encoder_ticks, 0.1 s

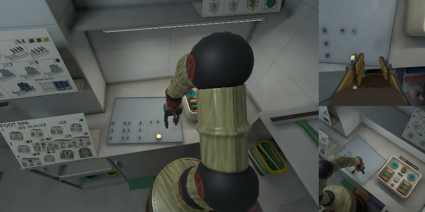R joints 24 -6 41 115 -1 29 2, 380 -157 947, -1 -1 -100, -41 -91 1, 44. Torso joints 255. Base. Camera 37 150 1738, 50 -32 -80, -54 -84 0
2318,1984,2519,3357,2031,2379,2067,44,255,0,0,2048

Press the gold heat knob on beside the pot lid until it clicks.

2230,1983,2534,3372,2051,2352,2138,44,255,0,0,2048
